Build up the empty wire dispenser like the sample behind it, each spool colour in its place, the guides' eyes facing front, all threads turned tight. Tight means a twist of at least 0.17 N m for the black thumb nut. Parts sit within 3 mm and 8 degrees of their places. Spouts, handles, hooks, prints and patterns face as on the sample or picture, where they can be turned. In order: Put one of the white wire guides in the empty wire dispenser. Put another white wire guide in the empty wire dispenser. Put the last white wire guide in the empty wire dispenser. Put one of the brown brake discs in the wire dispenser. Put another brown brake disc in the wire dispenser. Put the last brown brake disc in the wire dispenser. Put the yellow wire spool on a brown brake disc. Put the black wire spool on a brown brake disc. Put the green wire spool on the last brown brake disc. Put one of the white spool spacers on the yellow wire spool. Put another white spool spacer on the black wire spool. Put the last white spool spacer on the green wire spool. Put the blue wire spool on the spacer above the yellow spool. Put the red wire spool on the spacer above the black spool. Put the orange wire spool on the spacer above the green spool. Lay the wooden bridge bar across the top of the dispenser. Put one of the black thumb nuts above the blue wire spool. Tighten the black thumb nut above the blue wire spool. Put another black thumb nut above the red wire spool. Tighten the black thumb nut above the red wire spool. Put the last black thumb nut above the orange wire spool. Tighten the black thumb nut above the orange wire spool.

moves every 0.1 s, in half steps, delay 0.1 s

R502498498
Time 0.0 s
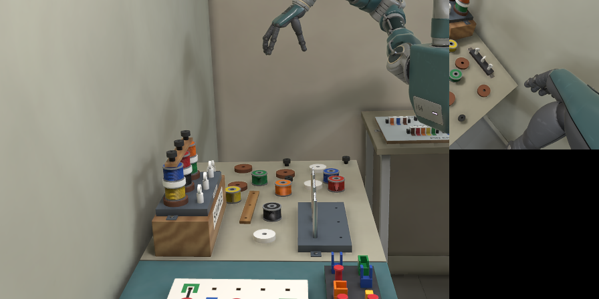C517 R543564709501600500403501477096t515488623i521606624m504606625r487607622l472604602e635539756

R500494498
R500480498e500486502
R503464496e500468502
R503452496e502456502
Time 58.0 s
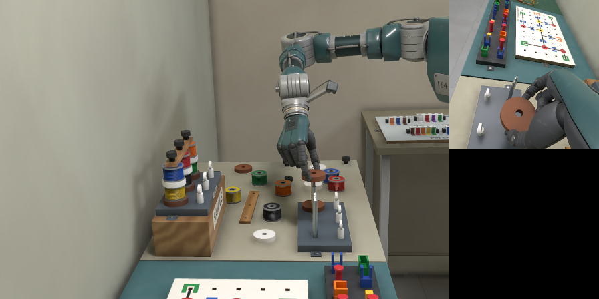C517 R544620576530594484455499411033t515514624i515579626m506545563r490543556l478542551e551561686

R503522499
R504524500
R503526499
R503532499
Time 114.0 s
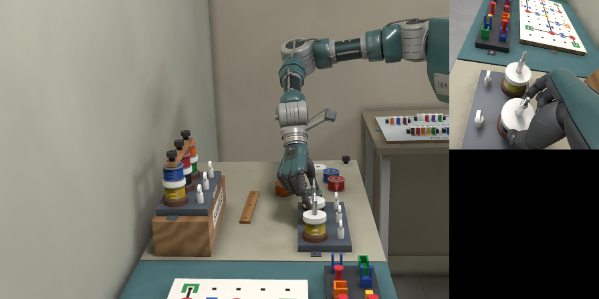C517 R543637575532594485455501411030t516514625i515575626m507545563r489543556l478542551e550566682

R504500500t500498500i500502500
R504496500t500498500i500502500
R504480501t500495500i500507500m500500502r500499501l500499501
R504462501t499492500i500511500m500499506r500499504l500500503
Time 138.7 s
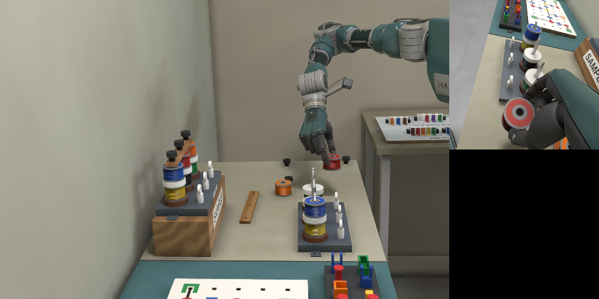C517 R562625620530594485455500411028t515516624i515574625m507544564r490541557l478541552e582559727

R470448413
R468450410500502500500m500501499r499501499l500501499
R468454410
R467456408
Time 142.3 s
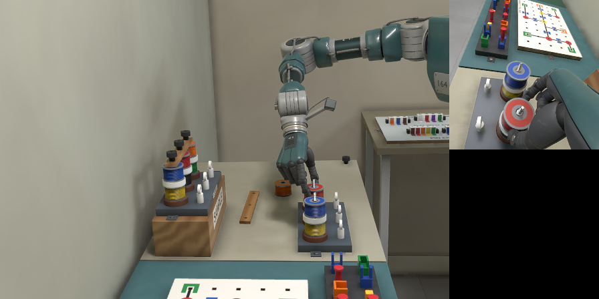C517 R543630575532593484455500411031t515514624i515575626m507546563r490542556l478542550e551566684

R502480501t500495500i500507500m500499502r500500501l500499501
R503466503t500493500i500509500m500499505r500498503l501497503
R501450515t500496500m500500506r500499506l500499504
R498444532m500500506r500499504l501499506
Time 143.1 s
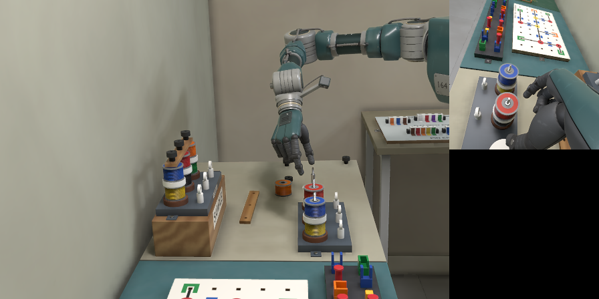C517 R541618587531594484454500411042t515508624i515585626m507544573r490540562l479539558e555560696

R481532598r500500502
R481540598r500500502
R481546598r500500502
R482548596
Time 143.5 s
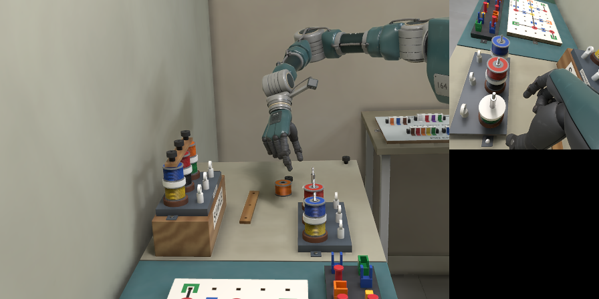C517 R536624609531594484454500411041t515508624i515585626m507544574r490540565l478539559e565561711

R484550590
R484550584501498503500
R488550568e522504519
R492546548e510502508
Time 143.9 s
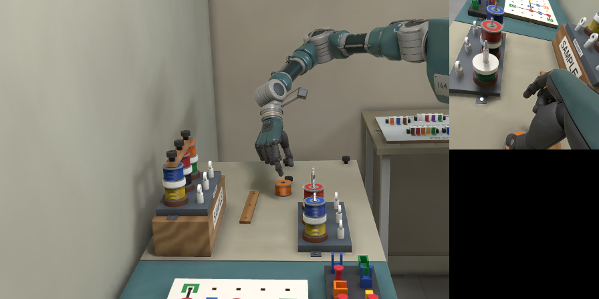C517 R532634629531594485455500411041t515508624i515585626m507544574r490540566l478539560e574564720

R497540525500500500500
R499532508
R502518501
hold
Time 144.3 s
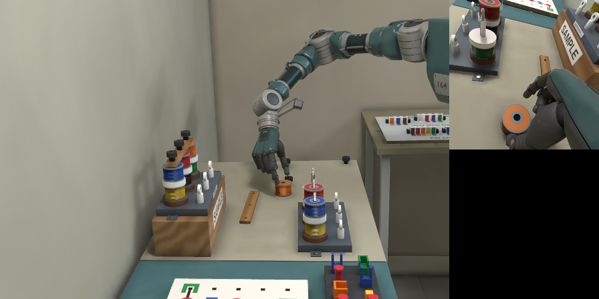C517 R531643636531594484455500411041t515508624i515585626m507544574r490540566l478539560e575565720

hold
hold
hold
R503510497t500504500i500496500
R503520497
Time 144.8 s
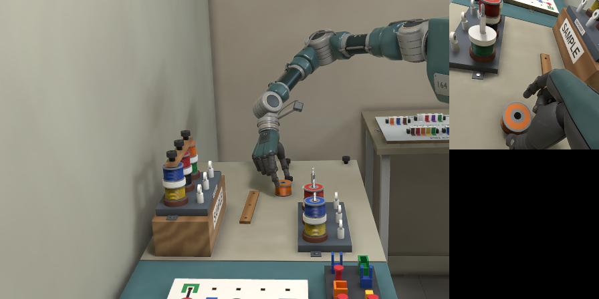C517 R531644636531594485455500411041t515508624i515585626m507544574r490540566l478539560e575565720

R505522498t500504500i500496500
R503516499t500504500i500496500
R502508501i500495500
R503502499t500503500i500495500
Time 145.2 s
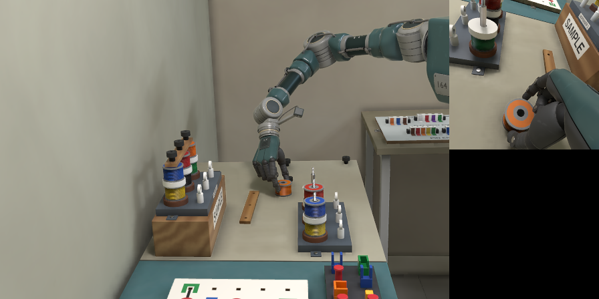C517 R531649635531594485455500411034t515513624i515580626m507544574r490540566l478539560e574567719

Rt500504500i500495500
Rt500504500i500494500
Rt500499500i500494500
Rt501504499i501495499
R503498499t501510499i501491498m500500498r500500497l501500498
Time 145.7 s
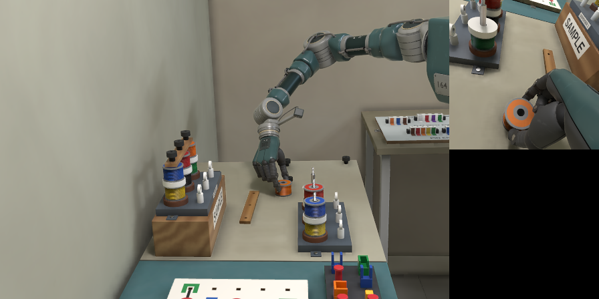C517 R531649635531594485455500411029t515515625i515574626m507544574r490540566l478539560e574567719

R505488493t501516498i501489497m500500497
R508474486t501514498m500500497r500500497l501500497
R513458473t501515498i501487498m500500497r500500497
R518448460t501514498m500500497r500500497l501500498
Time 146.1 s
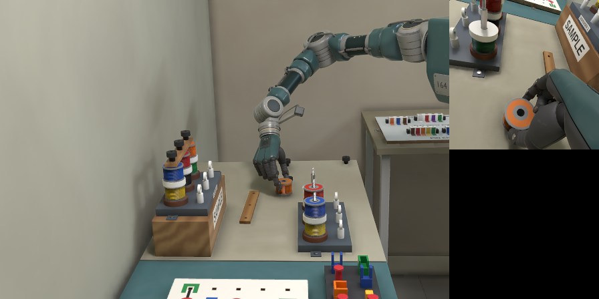C517 R532647634531594485455500411027t515516624i515574625m507544571r490540563l479539557e574566719

R522438449m500500497r500500497l500500498
R525430441
R527424436i502486497m500500497r500501497l500500498
R531422433e481478484
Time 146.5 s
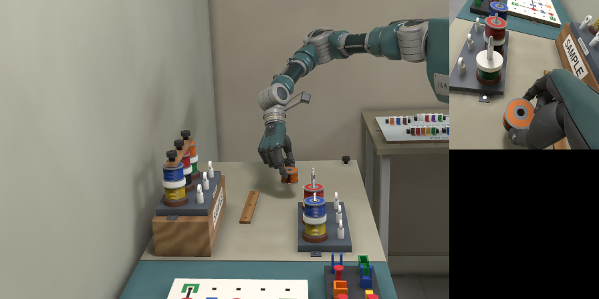C517 R535634624530594485455500411027t515516624i514574626m507544568r490540560l479539555e572563719

R531424433m500500497r500501497l500501498
R529426432
R531434433m500501498r500501498l500501498
R530446434
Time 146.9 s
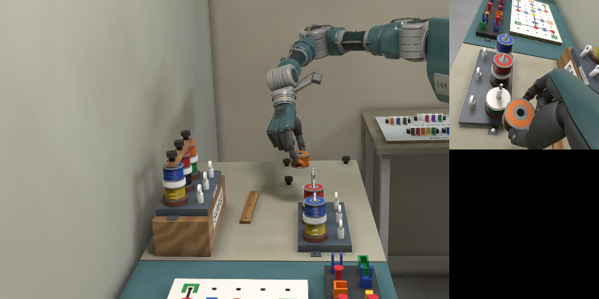C517 R541618610530594485455500411027t515516624i515573625m507544564r490541557l478540553e567559714

R527472442
R520496454m500500499r499502499l500501499
R513514473499500502500
R507522488
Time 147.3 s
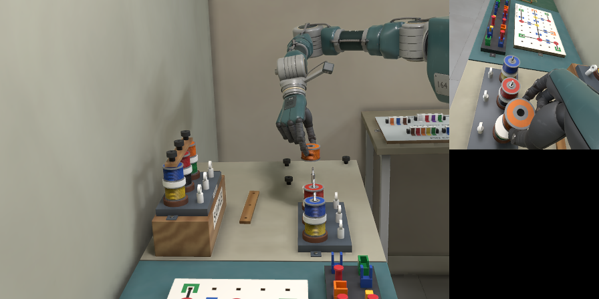C517 R546612598531594485455500411028t515516624i515573625m507545563r490542556l478541551e561558706

hold
R503504499
hold
hold
R503506499499500497500
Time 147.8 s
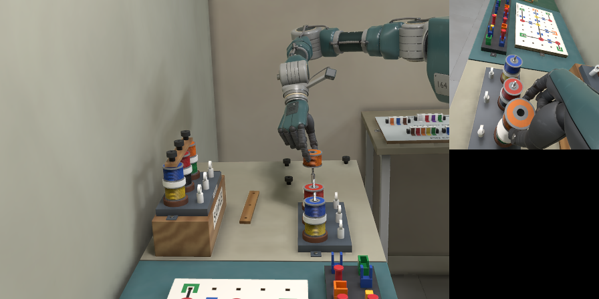C517 R546615596530594485455500411027t515516624i515573625m507545563r490543555l478542551e561559705

R503514499500500496500
R503520499e498504495
R503522499e499504497
R503524499e499506497
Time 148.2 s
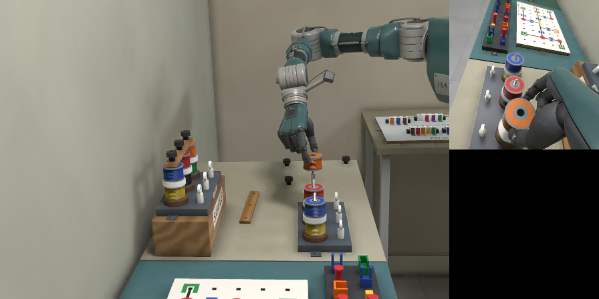C517 R546617596532593484455500411027t515516624i515573625m507545563r490543555l478542551e560560705

R503526499e499508497
R503524499
R503524499
R503528499
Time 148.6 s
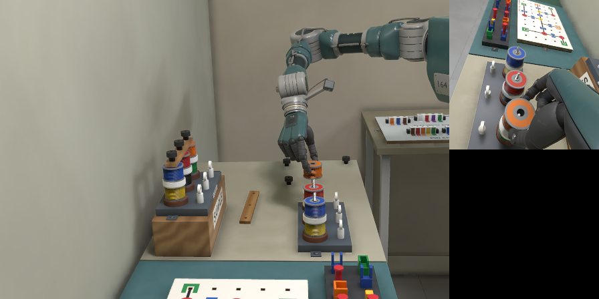C517 R546623596532593484455501411027t515516624i515573625m507545563r490543555l478542551e560561704

R503530499
R503526499
R503516499
R503508499
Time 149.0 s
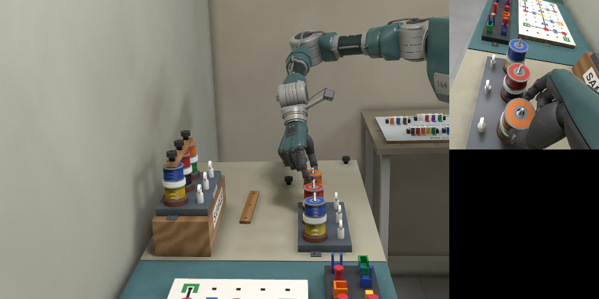C517 R546629596532593484455500411028t515516624i515573625m507545563r490543555l478542551e560564703

hold
Rt500514498
hold
Rt499510498i501490498
Rt500503500i501497500
R503498499t500499500i500501500
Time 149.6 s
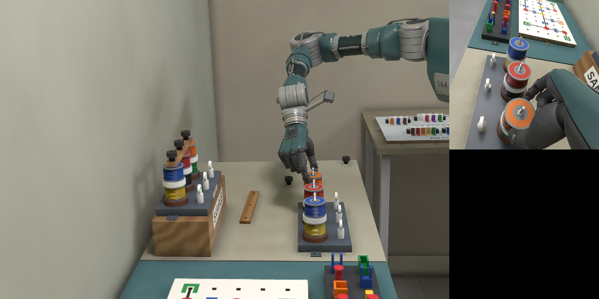C517 R546630596532593484455500411028t515516624i515573625m507545563r490543555l478542551e560564703

Rt500499500i500501500
Rt500499500i499502500
Rt500498500i500502500
R504496500t500495500i500507500m500500502r500499501l500499501
R504490500t500495500i500507500m500499506r500499502
R503482499t500498500m500498507r500498506l501498505
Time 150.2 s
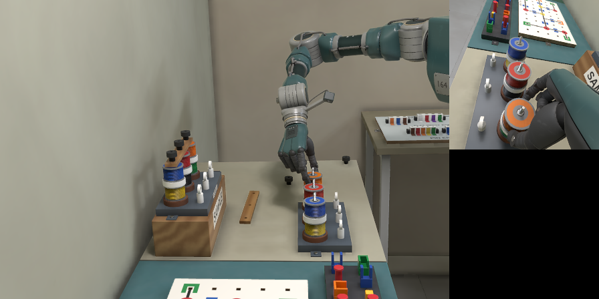C517 R546630596532593484455500411034t515512624i515577626m507545563r490543556l478542551e560564703

R503478499m500499507r500499504l501499504
R503478497t500501500m499500506r500498507l501498504
R503486497r500499505l501499505
hold
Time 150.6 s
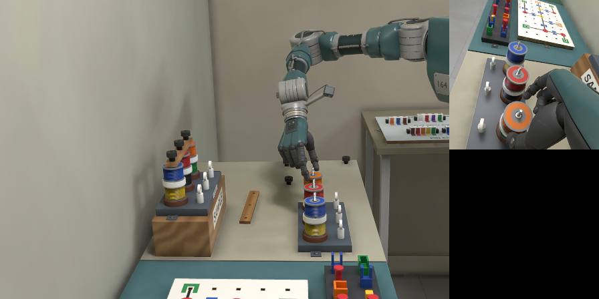C517 R546626596532594484455500411037t515510624i515583626m507543572r490541561l478539555e560563704

Rm500500501r500500502
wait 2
Rt500498500i500504500
Rt500491501i500511501
Rt500483500i500515500
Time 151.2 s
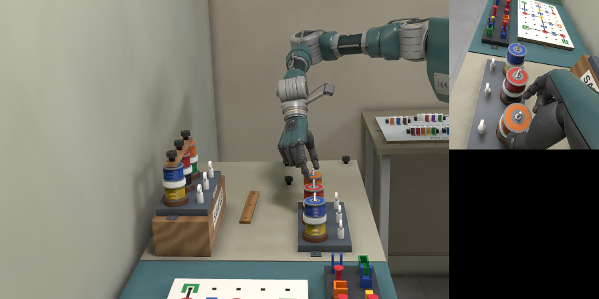C517 R546625596532594484455500411038t515510624i515583626m506543574r490540566l479539560e560562704

Rt501482499i501518498
Rt501486498
Rt500493498
hold
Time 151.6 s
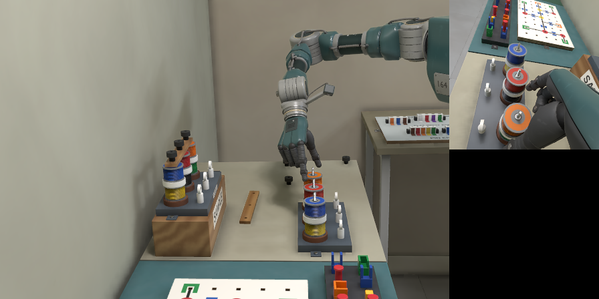C517 R546625596532594484455500411068t515490624i515604624m506543574r490540566l479539560e560562704

hold
R499496502502504501500t500506502i500498501
R494494504502510501500t500511502i499492502
R486498508504516501500t500514501i499489501
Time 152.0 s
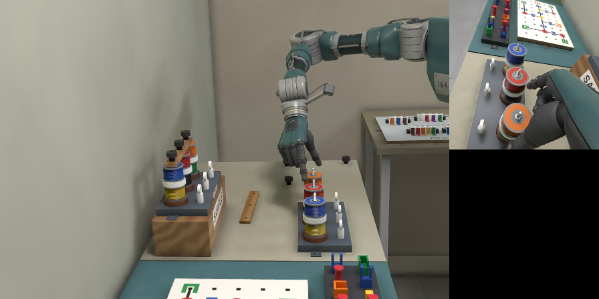C517 R546625596532594484454501411070t515489623i516605624m506543574r490540566l479539560e560562704

R479506511507522505500i500488500
R473512513509530505500t500507496i500489494
R468516516509534505500t500508491i500489487e501494503
R466518517509536504500t501512483i501488483
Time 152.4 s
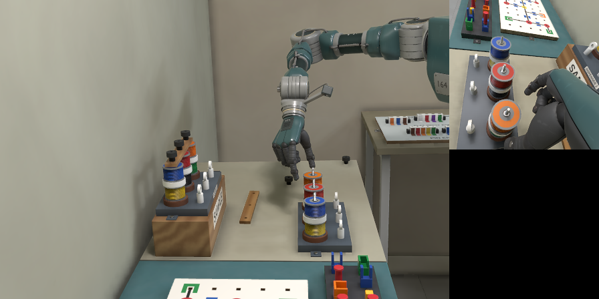C517 R541626599527595484440503420047t515504624i515589624m506543574r490540566l479539560e561562705

R464516516510536506500i501491488
R466516517510536506500i501497494
R466516517510536506500t500504497i500498499
R466516517510536506500t500502499
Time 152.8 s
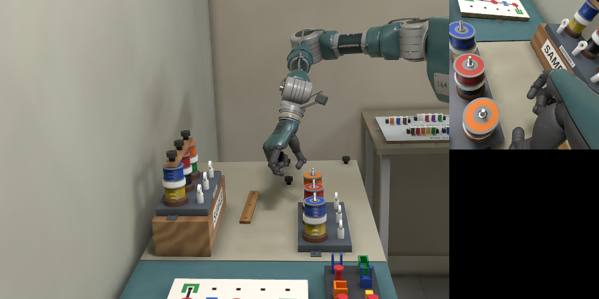C517 R533630603519597485421506438029t516515608i516577608m506543574r490540566l479539560e560562704

R464516514510536506500t500505499i501496499m500500498r500500498l500501498
R464518514510538506500t500501500i500499500m500500501r500500501l500501500
R466520517510538506500m500500501r500500501
R466518517510536506500t500499500l500500501
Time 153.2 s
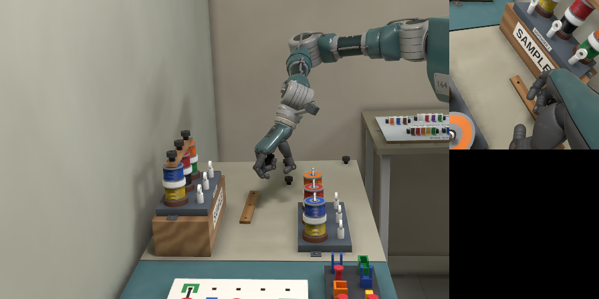C517 R524634606512599488408506462024t516519607i517574607m506543573r490540565l479539558e558564701

R464520516510536506500i500501500e485506473
R464524516511536504500
R464526514511536504500
R466532515509536505500
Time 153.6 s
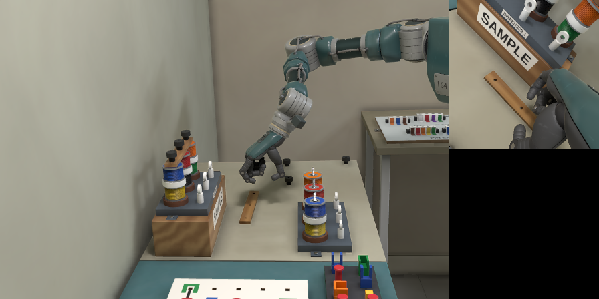C517 R516639610505600493401505489026t516518607i516575608m506543574r490540566l478539559e555566695

R469538514509532505500
R476544512507526505500
R484550507505518504500
R492544503504510501500e496520477
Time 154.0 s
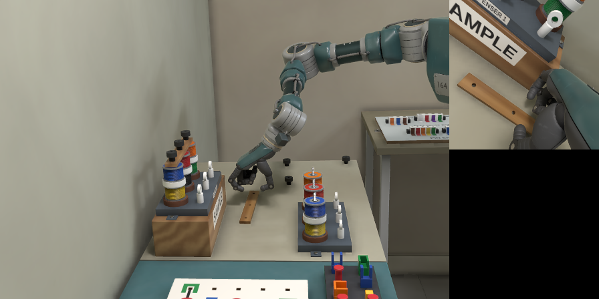C517 R509647614501600498401501512026t516518607i516575607m506543574r490540566l478539559e553571688

R497532501e497508486
R503516499
hold
R503498499
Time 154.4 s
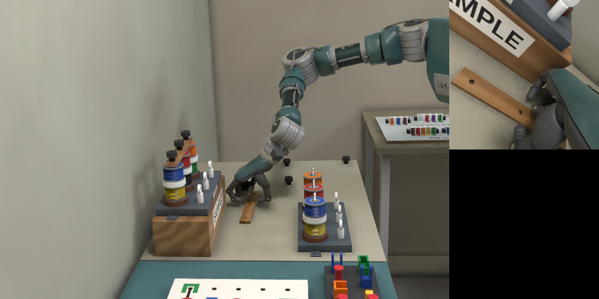C517 R507655614501600500401501517026t516518607i516575607m506543574r490540566l478539559e552574685

hold
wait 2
R503506499t501505500i501495500
R503514499
R503516499
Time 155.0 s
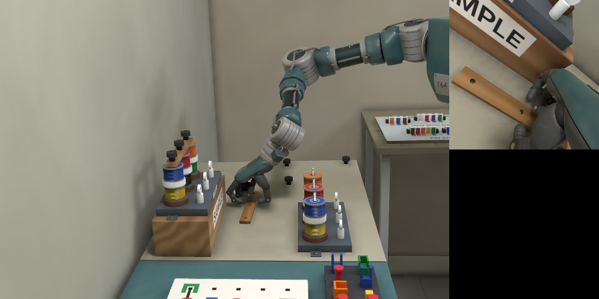C517 R507656614501600500401501517022t516520607i517573607m506543574r490540566l478539559e552574684

R502510501i500495500
R502504501i500495500
Rt500502500i500495500
R503500499t500503500i500495500
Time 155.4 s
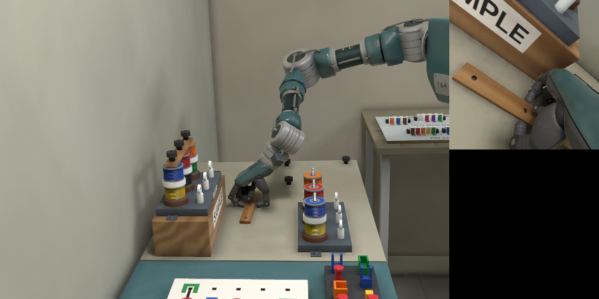C517 R507658614501600500401501517016t517524607i517567607m506543574r490540566l478539559e552576684

Rt500504500i500495500
Rt500500499i500499500
Rt500502499i500498499m500500499r500500499l501500499
R504498500t501504498i501496498m500500497r500500497l501500497
R506484496t501506498i501495497
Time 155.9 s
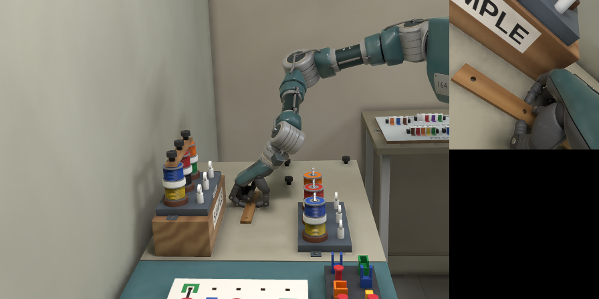C517 R507658614501600500401501517014t517525606i517565608m506543574r490540566l478539559e552576684

R510466491t500506498i501493497m500500497r500500497
R521450478m500500497r500500497l501500498
R537442465501498503500m500500497l501501498
R551434451m500500497r500500497l500500498e488476480
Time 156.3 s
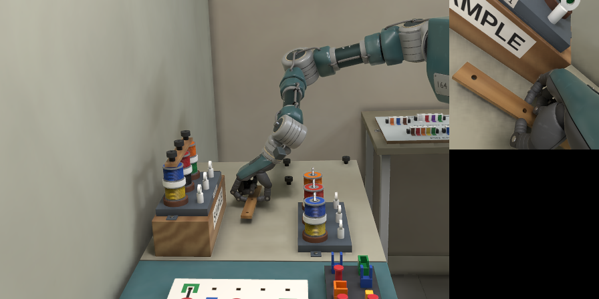C517 R509652612501600500401501517013t518527607i517565607m506543570r490540562l479539556e552574684

R559428442500498500500m500500497r500500497l500500498e485476466
R563426437e484478457
R566428436501498498500m500500497r500501497l500501498e485480451
R567430434e485480445
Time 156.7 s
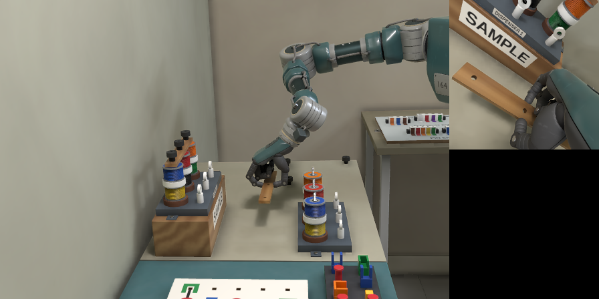C517 R521637601500600500401500515012t517527607i517565608m506543567r490540559l479540554e549569678

R567434434500498500500e486480441
R569440433500496500500m500501498r500501499l500501499e489480435
R569448434
R559472442500498500500
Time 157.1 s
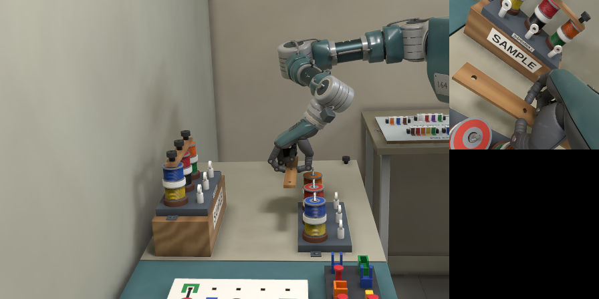C517 R535623587500600500401500513013t517527607i517565608m506544564r490541557l478541552e546565665

R549496452m500501499r499501499
R531518471
R514524486
R506518496
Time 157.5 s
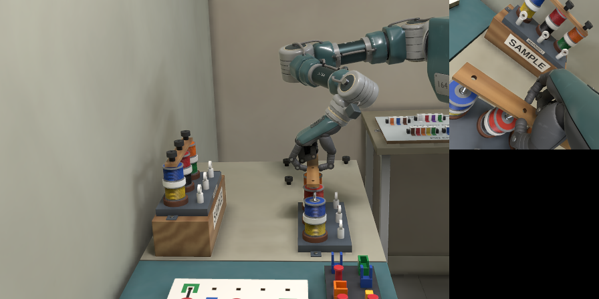C517 R545621577500600500401500513013t517527607i517565608m506545563r490542556l478542551e546566653

hold
hold
R503500499
hold
R500504500499498497500
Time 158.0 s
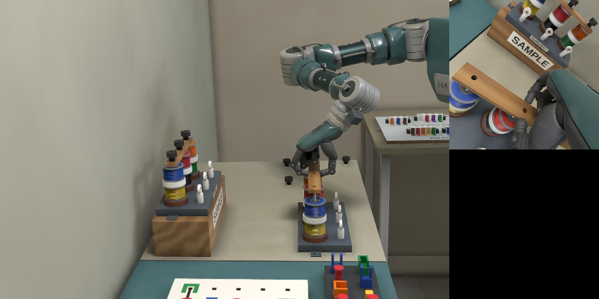C517 R545623576500600500401500512013t517527607i517565608m506545562r490542556l478542551e546567652

R501506498499496497500
R501508498
R503508499
R503508499
